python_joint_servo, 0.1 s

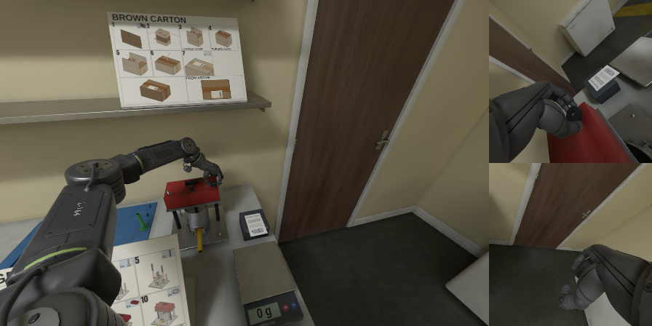R joints 128 68 -109 119 81 -74 52, 494 -270 434, 0 0 -100, 100 0 0, 17, tips 14 19 90, 14 60 91, 5 37 63, -9 34 55, -18 33 50. L joints 91 66 -101 63 126 -60 -60, 566 452 254, -2 2 -100, -70 71 3, 22, tips 13 -22 104, 20 -57 106, 5 -57 105, -8 -33 51, -18 -33 46. Torso joints 822. Base. Head 30 31. Camera 132 45 715, 74 43 -52, 50 -87 0
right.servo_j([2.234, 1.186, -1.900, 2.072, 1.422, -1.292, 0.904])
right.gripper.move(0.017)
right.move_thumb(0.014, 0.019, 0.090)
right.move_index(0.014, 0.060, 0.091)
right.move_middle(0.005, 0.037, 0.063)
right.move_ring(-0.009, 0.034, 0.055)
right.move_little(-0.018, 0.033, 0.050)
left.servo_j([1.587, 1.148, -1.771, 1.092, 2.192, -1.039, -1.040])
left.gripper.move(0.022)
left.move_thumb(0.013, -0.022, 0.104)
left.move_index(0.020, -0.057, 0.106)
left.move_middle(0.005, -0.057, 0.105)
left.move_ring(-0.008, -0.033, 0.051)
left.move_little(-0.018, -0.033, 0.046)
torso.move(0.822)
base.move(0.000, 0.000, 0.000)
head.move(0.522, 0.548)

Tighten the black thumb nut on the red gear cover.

right.servo_j([2.239, 1.187, -1.897, 2.073, 1.427, -1.297, 0.903])
right.gripper.move(0.016)
right.move_ring(-0.009, 0.034, 0.056)
right.move_little(-0.018, 0.033, 0.051)
left.servo_j([1.582, 1.078, -1.777, 0.942, 2.319, -1.194, -1.327])
left.gripper.move(0.020)
left.move_thumb(0.013, -0.021, 0.104)
left.move_index(0.020, -0.057, 0.105)
left.move_middle(0.005, -0.058, 0.105)
left.move_ring(-0.008, -0.033, 0.052)
left.move_little(-0.018, -0.033, 0.047)
torso.move(0.820)
head.move(0.520, 0.549)
